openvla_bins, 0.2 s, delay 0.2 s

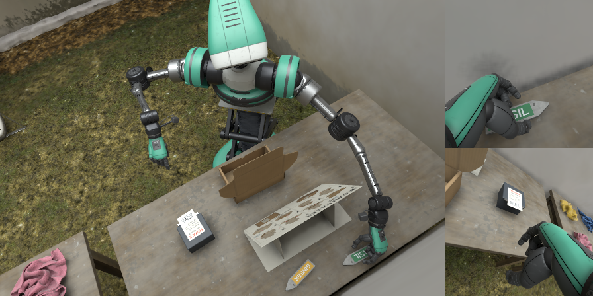R -243 59 1307, 13 52 85, 15 83 -53, 36, tips 15 11 124, 15 81 125, 7 43 74, -10 41 66, -22 39 60. L 530 407 1126, -37 66 65, -41 -75 52, 29, tips 15 -16 124, 15 -77 125, 6 -44 75, -10 -40 66, -21 -39 59. Base. Camera 2049, -13 -53 -84

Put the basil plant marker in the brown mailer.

128 128 128 128 128 128 97 128 128 128 128 128 128 128 128 128 128 128 128 128 128 128 129 131 134 128 128 128 79 128 128 128 128 128 128 128 128 128 128 128 128 128 128 128 128 128 128
